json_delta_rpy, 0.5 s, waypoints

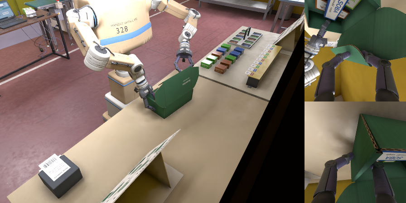R 418 -132 35, 45 14 -88, -9 99 11, 5, tips 0 -11 146, 0 11 146. L 446 74 204, 54 -72 -43, 80 60 -1, 25, tips 0 22 146, 0 -20 146. Base. Camera 1033 -792 831, -53 55 -64, 72 69 -1

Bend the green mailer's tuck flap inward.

{"right": {"position": {"x": -0.1, "y": 0.6, "z": 0.4}, "rotation": {"roll": 0.0, "pitch": 0.0, "yaw": 0.1}, "grip": 0.32, "thumb": {"thumb_x": 0.0, "thumb_y": -18.1, "thumb_z": 0.1}, "index": {"index_x": 0.0, "index_y": 15.9, "index_z": 0.0}}, "left": {"position": {"x": 3.8, "y": 11.2, "z": 35.9}, "rotation": {"roll": -24.9, "pitch": 33.2, "yaw": -4.0}, "grip": 0.30, "thumb": {"thumb_x": 0.0, "thumb_y": 4.7, "thumb_z": 0.1}, "index": {"index_x": 0.0, "index_y": -8.8, "index_z": 0.3}}}
